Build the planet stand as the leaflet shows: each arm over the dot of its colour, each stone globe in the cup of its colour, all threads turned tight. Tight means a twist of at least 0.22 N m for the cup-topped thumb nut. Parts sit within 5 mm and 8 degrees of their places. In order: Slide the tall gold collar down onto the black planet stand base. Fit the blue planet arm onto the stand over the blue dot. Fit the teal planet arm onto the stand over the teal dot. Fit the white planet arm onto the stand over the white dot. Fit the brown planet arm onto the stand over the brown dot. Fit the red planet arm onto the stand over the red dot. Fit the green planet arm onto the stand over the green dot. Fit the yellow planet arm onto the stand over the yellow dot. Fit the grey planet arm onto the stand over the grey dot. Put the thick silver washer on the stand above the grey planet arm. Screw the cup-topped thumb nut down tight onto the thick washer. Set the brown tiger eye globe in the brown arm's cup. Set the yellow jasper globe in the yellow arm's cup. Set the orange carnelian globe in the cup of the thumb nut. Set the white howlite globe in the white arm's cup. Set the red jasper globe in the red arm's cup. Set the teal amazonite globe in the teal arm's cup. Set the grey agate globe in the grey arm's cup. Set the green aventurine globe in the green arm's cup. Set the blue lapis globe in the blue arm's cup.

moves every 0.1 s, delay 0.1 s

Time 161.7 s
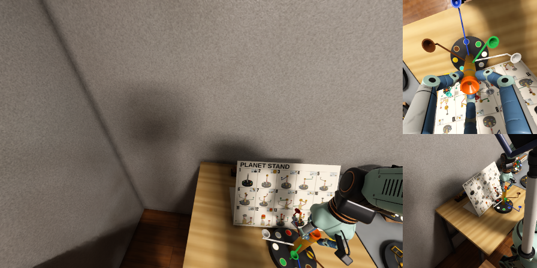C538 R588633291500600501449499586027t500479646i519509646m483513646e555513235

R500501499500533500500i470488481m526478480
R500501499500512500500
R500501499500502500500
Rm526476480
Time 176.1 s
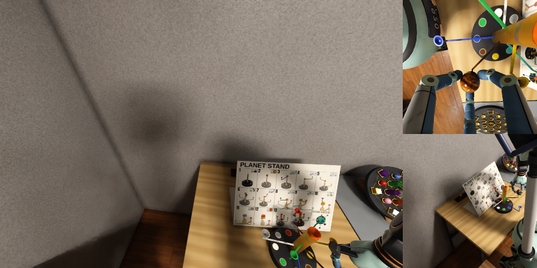C538 R602642268493599492573510568034t500476646i522512646m478513646e561514240

Rt500495500i505503500m496502500
Rt500494500i505503500m494503500
Rm496502500
Ri502501500m498501500
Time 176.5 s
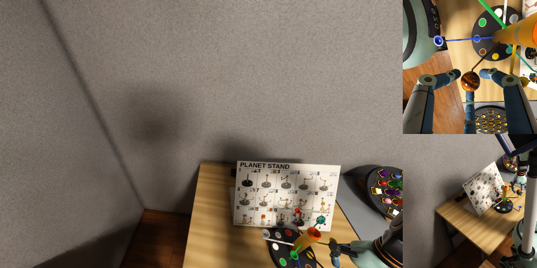C538 R603642268493599492573510568043t500471647i526515647m475515647e561514240

R500498500
R500489500
R500481501
R500482503
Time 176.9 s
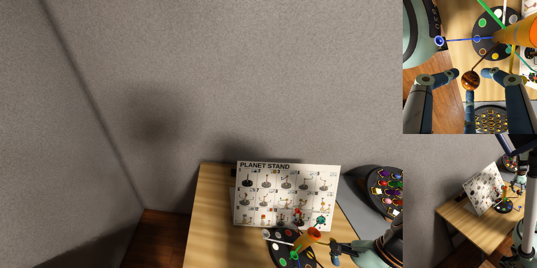C538 R602640268493599492573510568048t500468647i528516647m473516647e560514238

R500486507
R501480521500498500500
R499471535500496500500
R495465546501495500500
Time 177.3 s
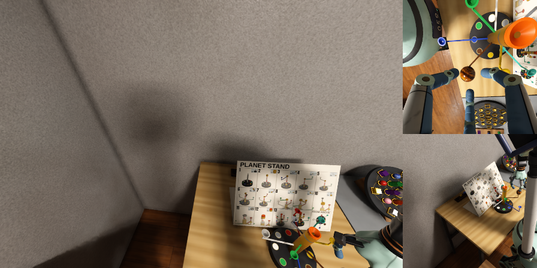C538 R603632273494600493572510569048t500468647i528516647m473516647e556513236

R491463551501494500500
R487465554501493499500
R484468556501493499500
R481472557502492500500
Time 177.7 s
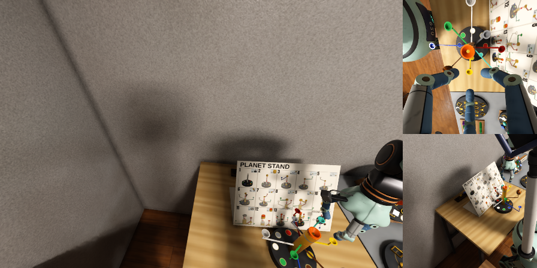C538 R599616294496600493565508575048t500468647i528516647m473516647e556513237

R479475558502492500500
R478480559502492499500
R476484560502491499500
R474490561502491499500
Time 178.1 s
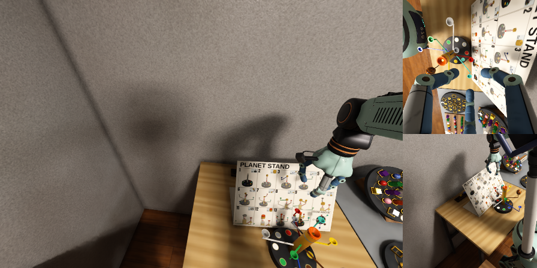C538 R590605319498600494556506583048t500468647i528516647m473516647e559516247

R474496562502491499500
R474504561502491500500
R473512559501492500500
R474521557501492499500
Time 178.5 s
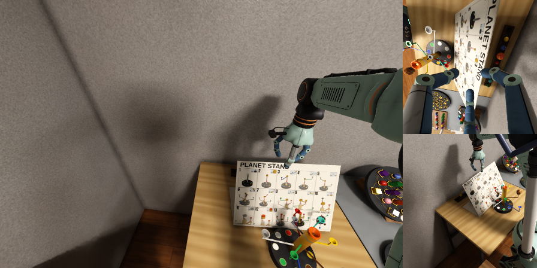C538 R579602346500600495544504589048t500468647i528516647m473516647e560523266

R476530555502491499500
R479539550502491499500
R481546545502491499500
R485553538502492499500
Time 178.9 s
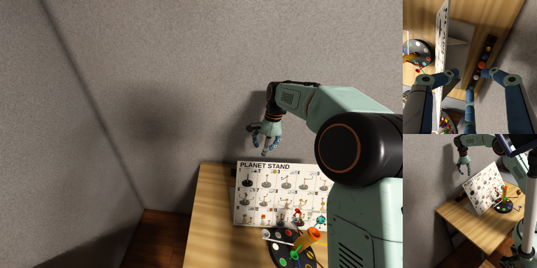C538 R569614369502600496533503594048t500468647i528516647m473516647e558538287

R488559532502492499500
R492563525501492499500
R496564519501493500500
R498562512501494500500
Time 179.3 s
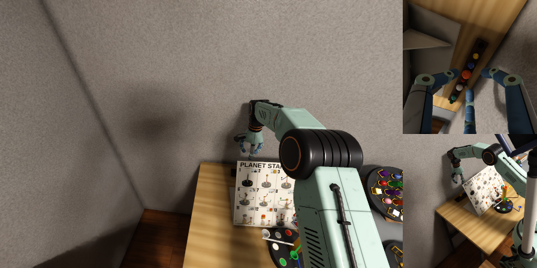C538 R563638384505600497521502598048t500468647i528516647m473516647e556556301

R500557507501494500500
R501543503501496500500
R502529500501498500500
R501514499
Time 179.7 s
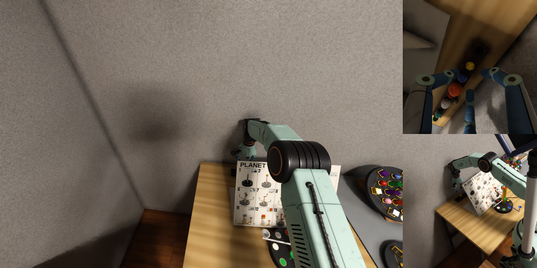C538 R562661388505600498513501599048t500468647i528516647m473516647e556568307

R500505500
R500501500
hold
Rt500505500i495497500m504497500
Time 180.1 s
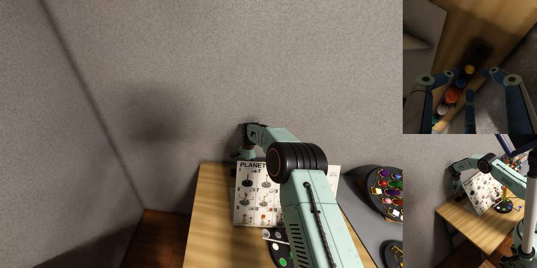C538 R562665388505600499513501599048t500468647i528516647m473516647e556570308

hold
R500500500500499500500t500505500m504497500
Rt500502499i497498499m503498499
R500500500500500500500t500508497i490494496m510494496
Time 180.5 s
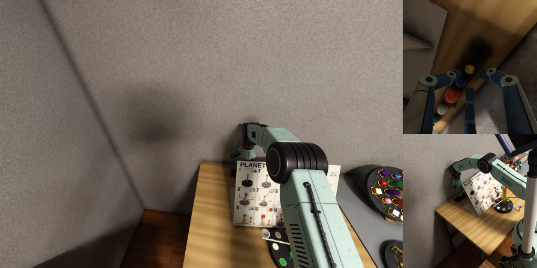C538 R563665388505600499512501599038t500473647i523513647m476513647e556570308

Rt500503499i496497498m504498498
Rt500507498i491495497m509495497
Rt500496502i504502502m496503502
R500501500t500497502m496503503
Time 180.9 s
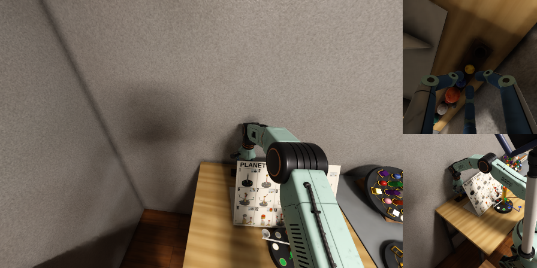C538 R563665388505600499512501599023t500479645i516509644m484509644e556570308

R499509499
R499518499i503502501
R499522499500499500500m499500500
R500521499
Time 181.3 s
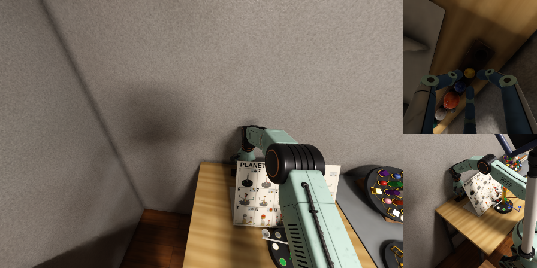C538 R562670387505600499512501599033t500475647i521512646m479513647e556571309

R500516499
R500510500
R500504500
R500501500
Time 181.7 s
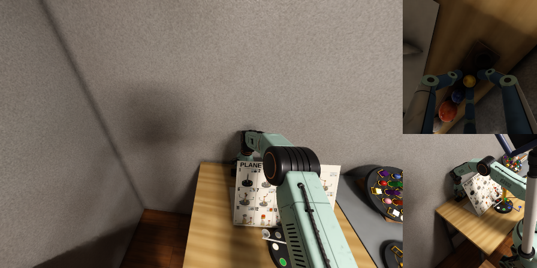C538 R562676387505600499511501599034t500475647i521512646m478512647e556575310

hold
hold
Rt500505500i496498500m504498500
hold
Rt500505500m504498500
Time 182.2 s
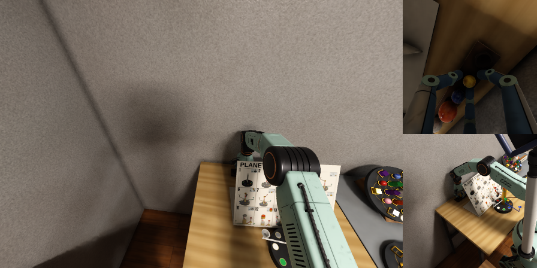C538 R562676387505600499511501599030t500477647i520512646m480512647e556575310

Rt500505500i496498500m504498500
Ri496498500m504498500
Rt500503499i498499499m503498499
Rt500504498i496498498m504497498
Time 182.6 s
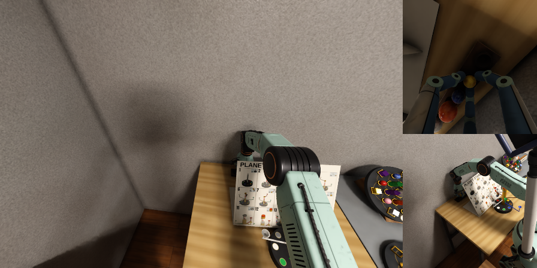C538 R562676387505600499511501599022t500482647i516509647m484510647e556575310

hold
Rt500506498i495496498m506496498
Rt500505498
hold
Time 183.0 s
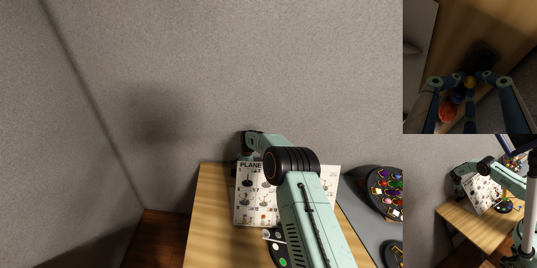C538 R562676387505600499511501599020t500483647i516509646m484509646e556575310

Ri495497498
hold
R500498500
R500486500
R501471499
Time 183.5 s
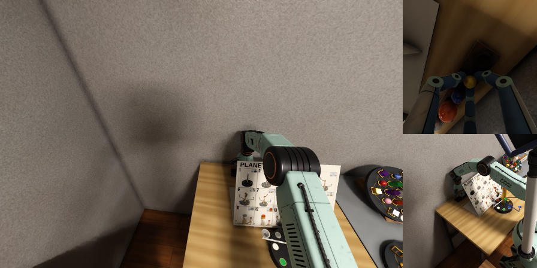C538 R562676387505600499511501599020t500483647i516509646m485509647e556575310

R503455496500501500500
R505445492500503500500
R507439487499506500500
R510436483499510500500
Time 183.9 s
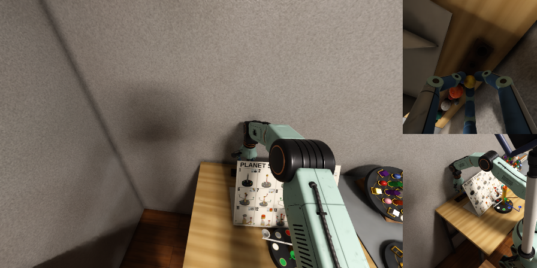C538 R563658385505600499513500599020t500483647i515509646m485509647e556563305

R513436480500512501500
R515438476500512501500
R517441471499513500500
R520445467499514500500
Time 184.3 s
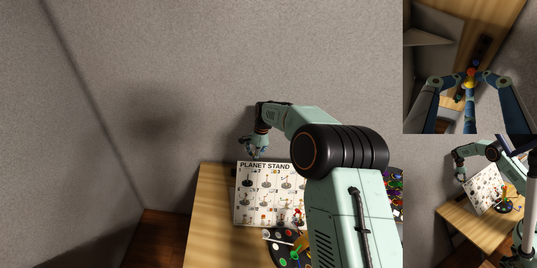C538 R568630377504600499529500596020t500483647i515509646m485509647e558546294

R524451461499514500500
R526460454500514500500
R528475447500515500500
R529488441499515499500
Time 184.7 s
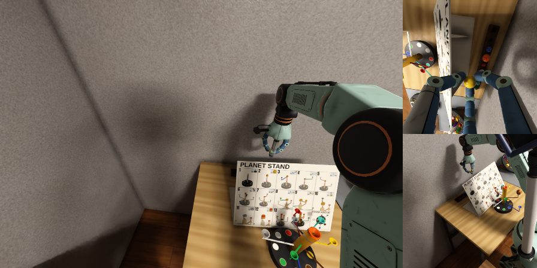C538 R578609359503600499548500588020t500483647i515509646m485509647e561530277

R528501439499514499500
R526511439500514500500
R524517439501513501500
R522520439500512501500
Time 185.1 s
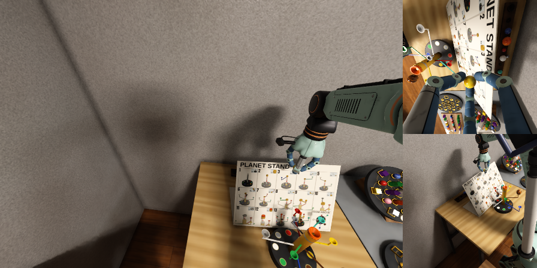C538 R590609333503600499566499575020t500483647i515509646m485509647e561519256

R521521438500511501500m506496496
R520521439500509502500
R517519442500505501500
R516517447500502500500
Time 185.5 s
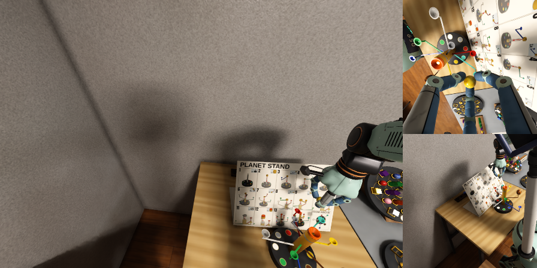C538 R599617307500600500577500563019t500483647i516509646m485509646e558514242

R511511460
R507506474
R503503488
R501501497
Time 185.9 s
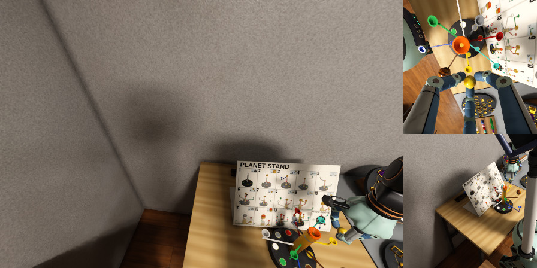C538 R604623288500600501579499562019t500483647i516509646m485509646e555513235

R501500500499500500500
hold
R500502500
R500510501
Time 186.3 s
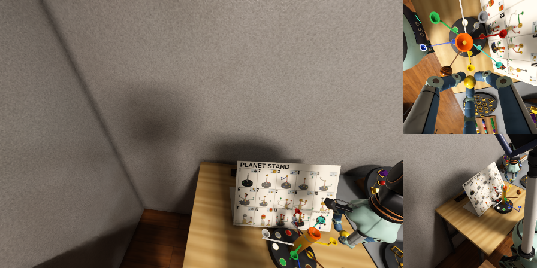C538 R604623287500600500579500562019t500483647i516509646m485509646e555513235

R500520501
R500524501
R500522501
R500516500
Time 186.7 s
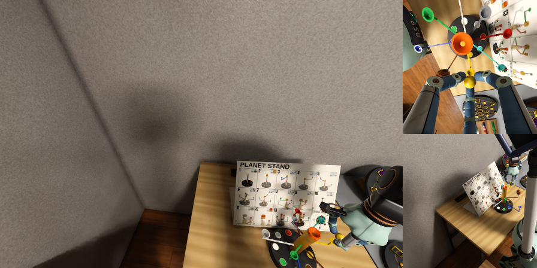C538 R604630288500600500579500562019t500483647i516509646m485509646e558514239

R500510500
R500505500
hold
hold
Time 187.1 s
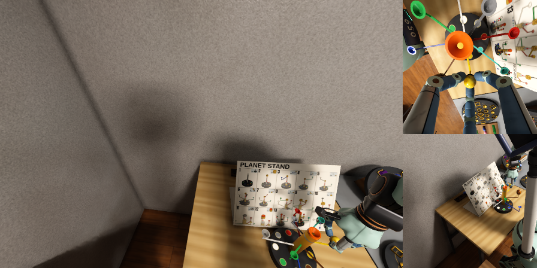C538 R605635288500600500579500562019t500483647i516509646m485509646e561514242

hold
Rt500502499i498498499m503498499
Rt500499500i499500500m501500500
Rt500498500i502501500m498501500
Rt500496500i504502500m496502500
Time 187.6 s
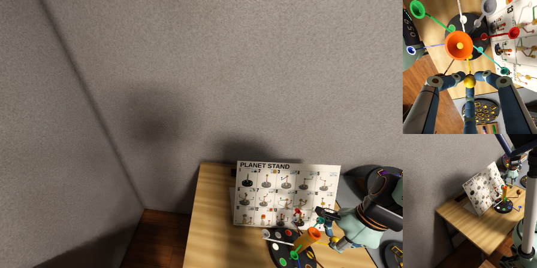C538 R605635288500600500579500562021t500481647i516509646m484509646e560514242

Rt500489500i510506500m490505500
Rt500485500i513508500m487508500
Rt500488500i510506500m490506500
hold
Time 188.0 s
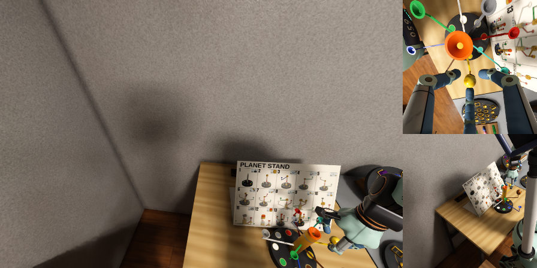C538 R605635288500600500579500562044t500469647i526515646m475515646e560514242

hold
hold
R500495500
R500487500
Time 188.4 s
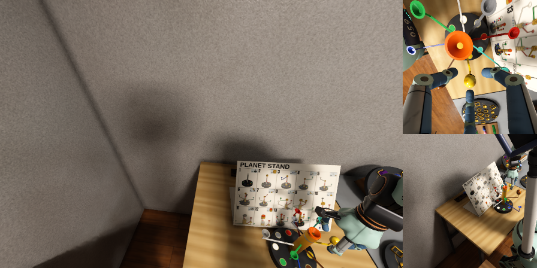C538 R605635288500600500579500562052t500466647i529517646m471517646e560514241

R499483502
R499483506
R499480517500498500500
R497473532500495500500
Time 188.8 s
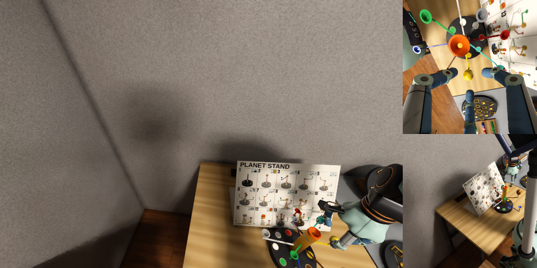C538 R604628290500600500578500562052t500466647i529517646m471517646e558513239

R494469545500493500500
R492470553500493501500
R490473558499492501500
R489477560500491501500
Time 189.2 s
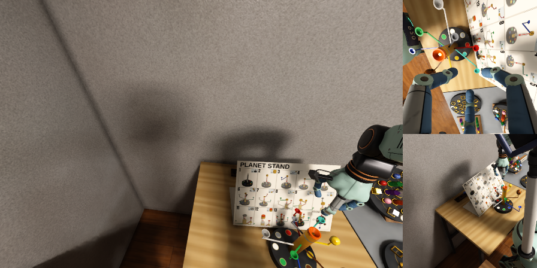C538 R601615310500600499572501570052t500466647i529517646m471517646e559514243

R488482561500490501500
R486486561500490501500
R485491562501490500500
R483495562502489500500
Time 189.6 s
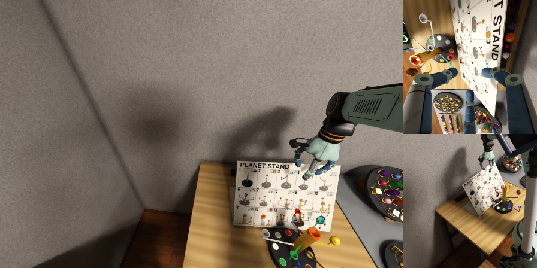C538 R596607337499600498561502579052t500466647i529517646m471517646e564520258

R482501561504489499500
R481509559505490498500
R482521553506490497500
R483533544506490497500
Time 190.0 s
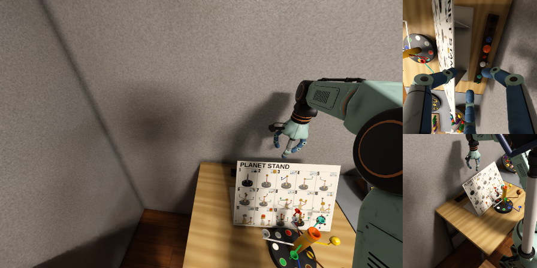C538 R588609363502600502547497588052t500466647i529517646m471517646e565531277

R486545533506490497500
R491555523507490497500
R495562515507491496500
R499564510506491496500
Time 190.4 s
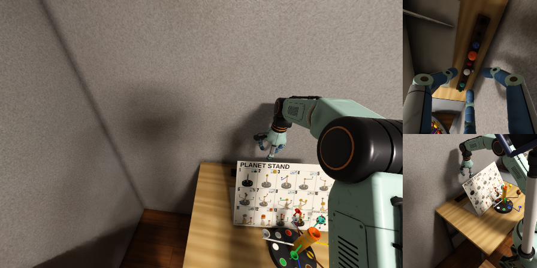C538 R583629377505599511533488593052t500466647i529517646m471517646e564540288

R502563508505492496500
R504560507504493497500
R504550505502494498500
R503535504
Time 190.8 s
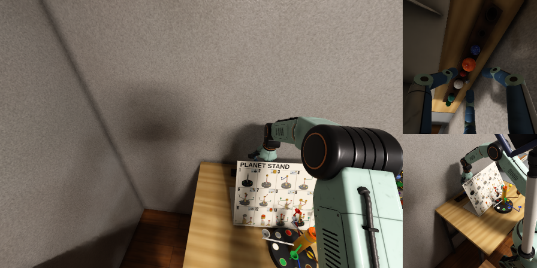C538 R583655381509598517522481596052t500466647i529517646m471517646e564549295

R502520503501499500500
R501509500
hold
hold
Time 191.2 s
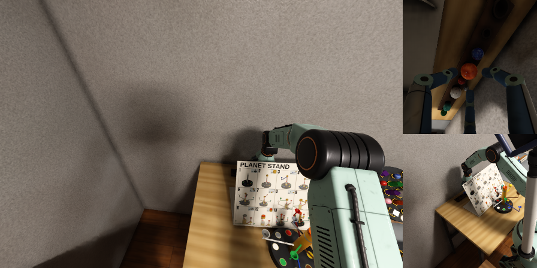C538 R584663382509598518520480596052t500466647i529517646m471517646e565554299

hold
R502509502
R503518503
R503523504
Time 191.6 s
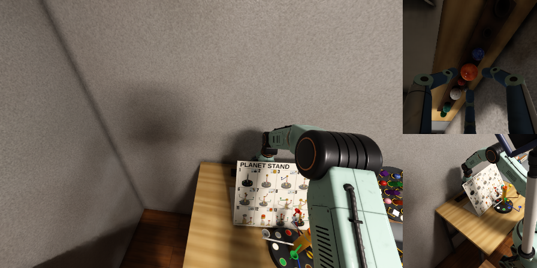C538 R584665382509598518520480596052t500466647i529517646m471517646e565555300

R502521504
R502516502
R501509501
R501504501
